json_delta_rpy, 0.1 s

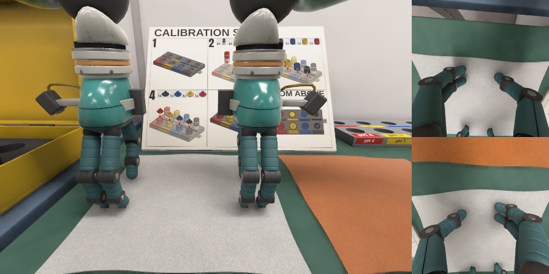R 442 -63 837, 0 -1 -100, -100 1 0, 50, tips 0 -34 146, 12 33 147, -12 33 146. L 440 119 838, 0 1 -100, 100 -1 0, 50, tips 0 34 145, 12 -33 147, -12 -33 147. Base. Head 0 20. Camera 195 0 998, 94 0 -34, 0 -100 0

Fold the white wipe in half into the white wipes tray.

{"right": {"grip": 0.40}, "left": {"position": {"x": -0.3, "y": 0.1, "z": -1.3}}}
